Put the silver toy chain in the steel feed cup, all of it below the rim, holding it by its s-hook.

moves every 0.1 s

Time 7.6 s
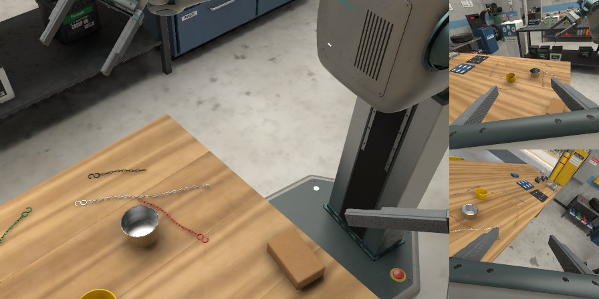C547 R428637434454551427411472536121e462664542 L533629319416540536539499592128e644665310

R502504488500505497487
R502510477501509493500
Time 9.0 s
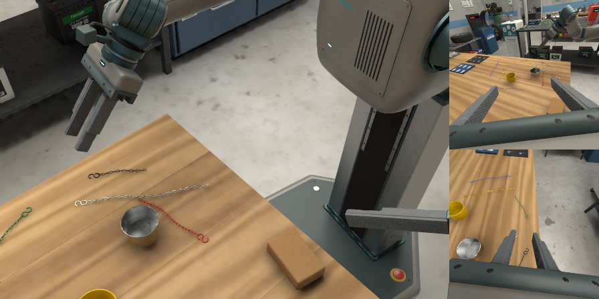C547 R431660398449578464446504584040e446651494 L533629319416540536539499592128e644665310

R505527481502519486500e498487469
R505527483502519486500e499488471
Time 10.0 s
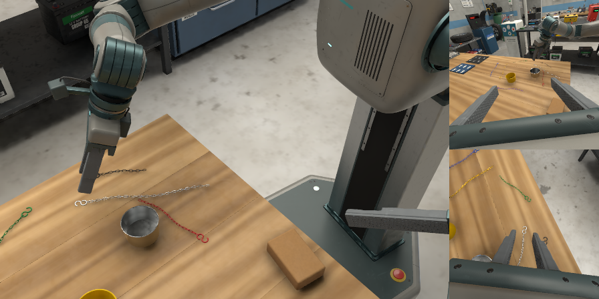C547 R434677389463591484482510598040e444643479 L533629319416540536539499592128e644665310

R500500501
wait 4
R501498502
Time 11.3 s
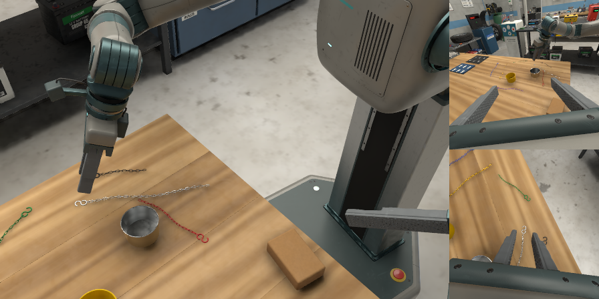C547 R433678389466593486483509598037e444641479 L533629319416540536539499592128e644665310

R488517496507500482500e497478487
R489520497508500480497e500485482
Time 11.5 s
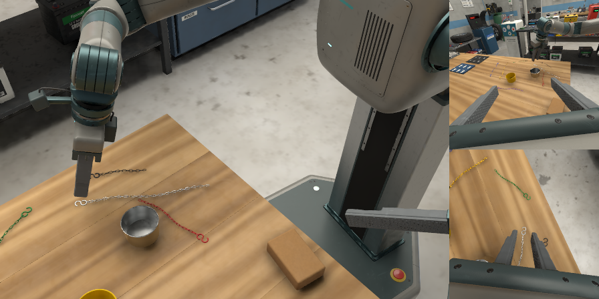C547 R431681388474596490484506599034e443637478 L533629319416540536539499592128e644665310

R491521497508500479500
R494520498507501481500
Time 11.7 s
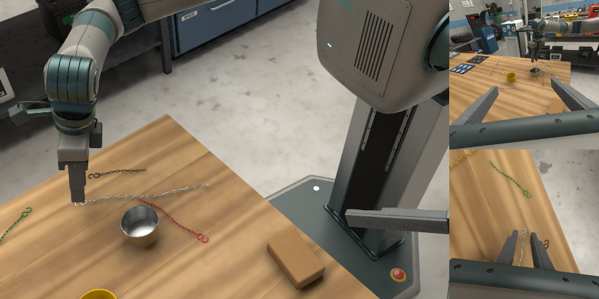C547 R429684388486599495485503599031e443635475 L533629319416540536539499592128e644665310

R497518500506501484500
R499515501
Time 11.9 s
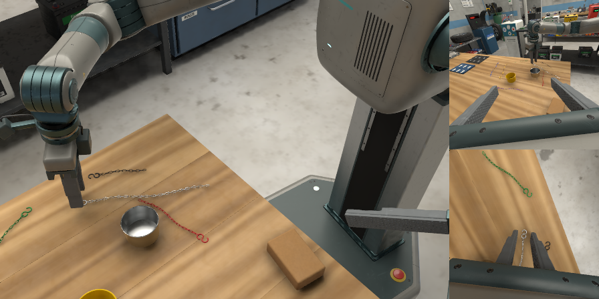C547 R428687387496600499486501599031e444636471 L533629319416540536539499592128e644665310

R500512501502500495500
R501510501501500499497
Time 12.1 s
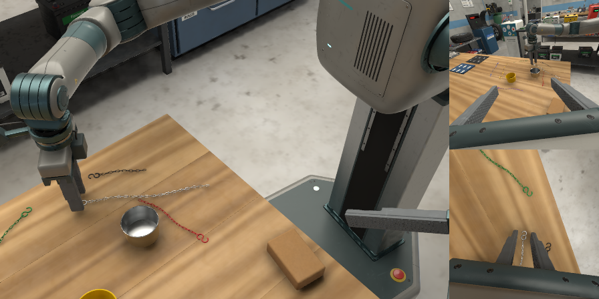C547 R428690387500600500486500599031e445636470 L533629319416540536539499592128e644665310

R500509501
hold
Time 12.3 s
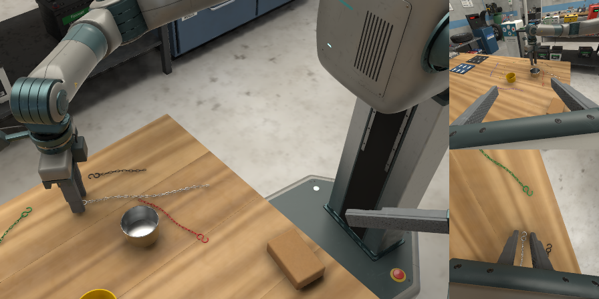C547 R428691387500600501486499599028e445637469 L533629319416540536539499592128e644665310

hold
R500501502500500500497
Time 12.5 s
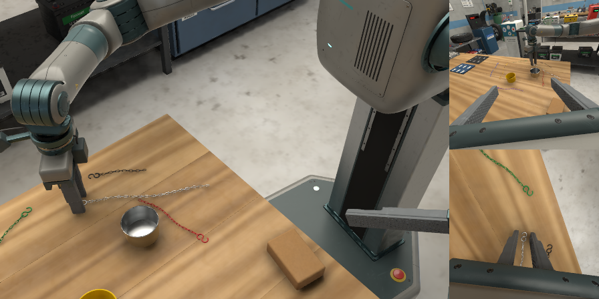C547 R428692387500600501486499599027e445637469 L533629319416540536539499592128e644665310

hold
R500501502500500500497
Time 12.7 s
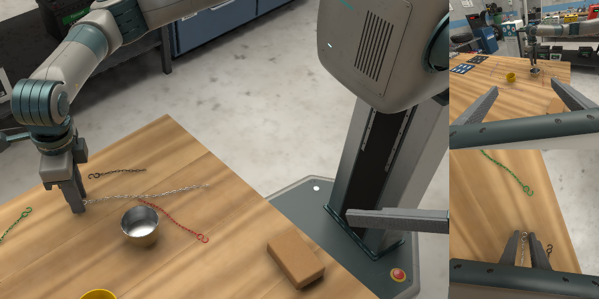C547 R428692387500600501486499599024e445637469 L533629319416540536539499592128e644665310

hold
R500501502500500500497
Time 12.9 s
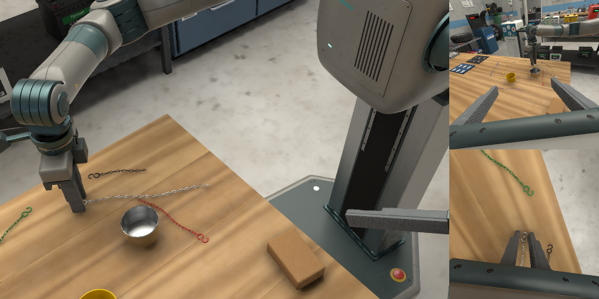C547 R428692387500600500486500599022e445637470 L533629319416540536539499592128e644665310

hold
R500501502500500500497
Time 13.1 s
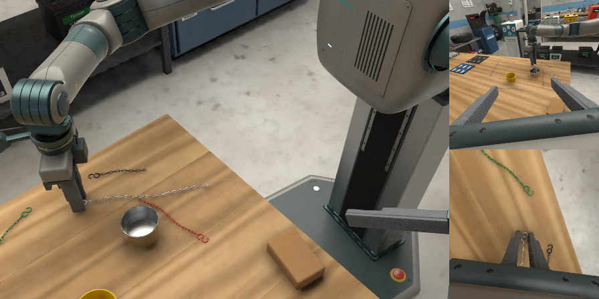C547 R428692387500600500486500599019e445637470 L533629319416540536539499592128e644665310

hold
R500501503500500500497
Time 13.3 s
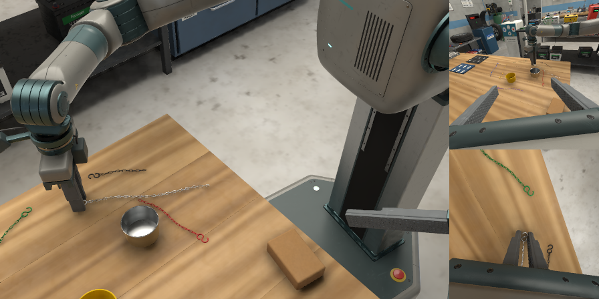C547 R428692387500600500486500599016e445637470 L533629319416540536539499592128e644665310

hold
R500501502500500500497
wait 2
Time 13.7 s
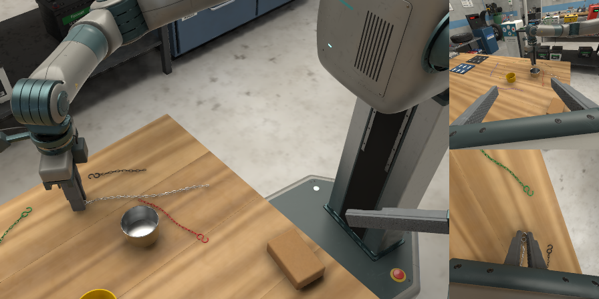C547 R428692387500600500486500599013e445637470 L533629319416540536539499592128e644665310

hold
R503495502500499501500
R506488503500498502500
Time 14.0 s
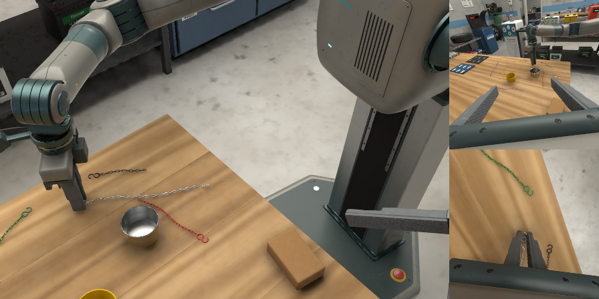C547 R428692387500600500485500599013e445637470 L533629319416540536539499592128e644665310

R512477503499496503500e495482505
R518468503498494504500e493475507
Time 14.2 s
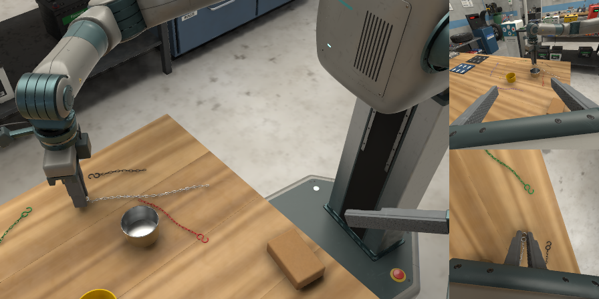C547 R430688387498600500483500599013e445636471 L533629319416540536539499592128e644665310

R525462504498493505500e492469509
R532458504498492505500e493467509
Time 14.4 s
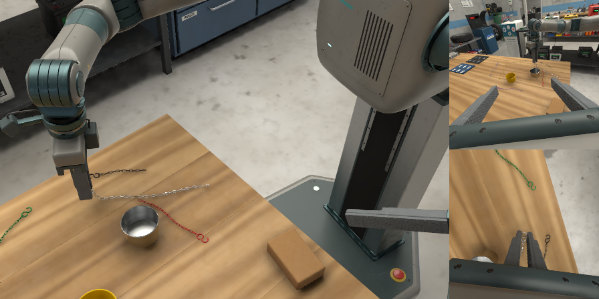C547 R434682388495600498479501598013e443631472 L533629319416540536539499592128e644665310

R537455506498492506500e493459508
R542452506498491506500e494455508
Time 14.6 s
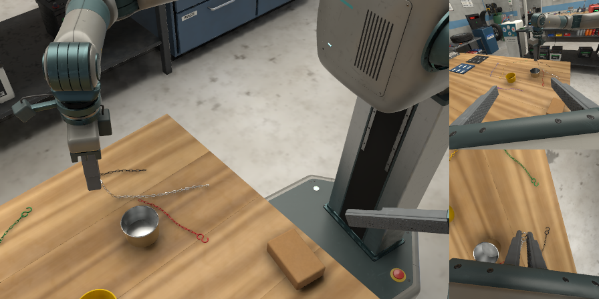C547 R440675388491600496475501597013e442625474 L533629319416540536539499592128e644665310

R547452508497490506500e495454506
R550451509497490506500e498451504
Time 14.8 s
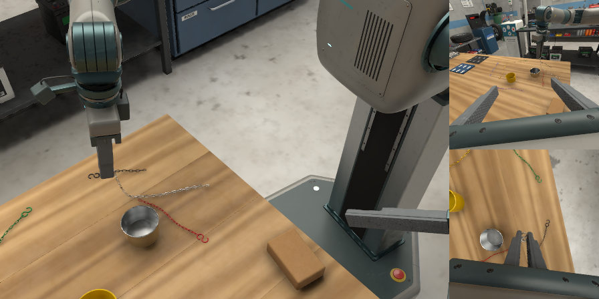C547 R447667389487599494469502595013e441618475 L533629319416540536539499592128e644665310

R552451509497490506500e501453499
R554451509498489506500e503454496
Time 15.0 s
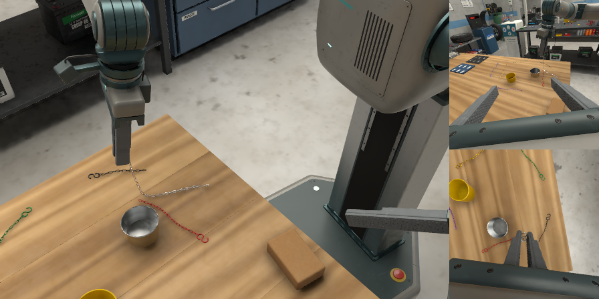C547 R455659390484598492464502593013e441610476 L533629319416540536539499592128e644665310

R554454510498489506500e506449495
R554456511498489506500e508450493
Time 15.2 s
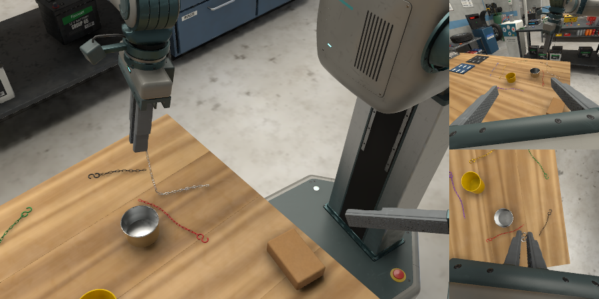C547 R464652392481598489458502591013e442602475 L533629319416540536539499592128e644665310

R551458511497490507500e509455492
R549461511497490506500e510463489
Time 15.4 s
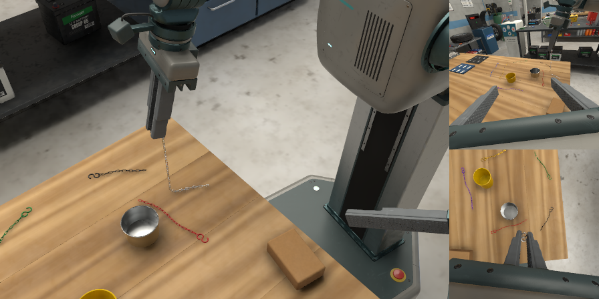C547 R472646393477596486453501588013e443594475 L533629319416540536539499592128e644665310

R545465510498491506500e511463489
R541469509498491505500e514457492
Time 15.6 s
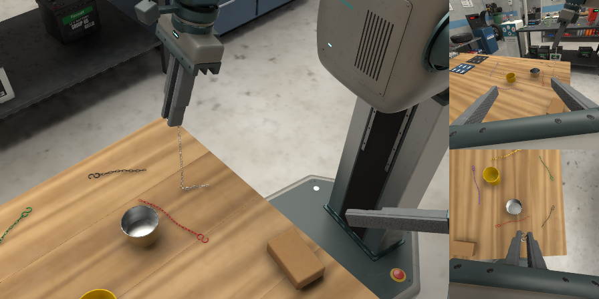C547 R479640395475595484449501586013e444588473 L533629319416540536539499592128e644665310

R535473508498492505500e514459494
R529478508498493505500
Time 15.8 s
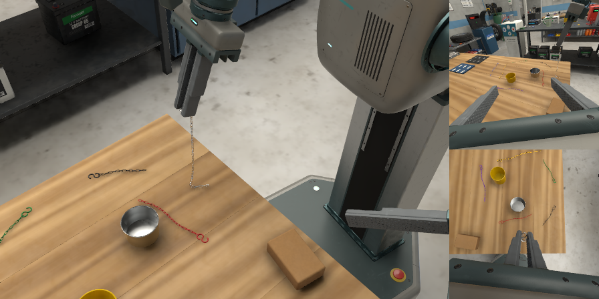C547 R485636396473594482445500583013e447581472 L533629319416540536539499592128e644665310

R522483506498494504500
R515489505499495503500
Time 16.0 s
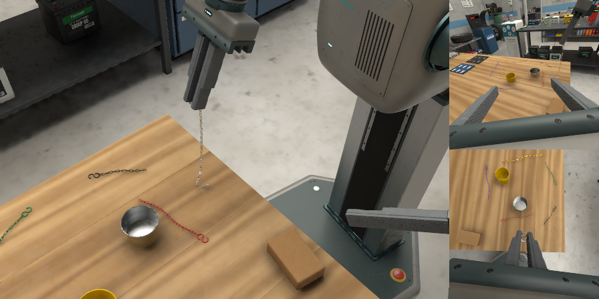C547 R488634397471593480442500582013e449577471 L533629319416540536539499592128e644665310

R508493503
hold
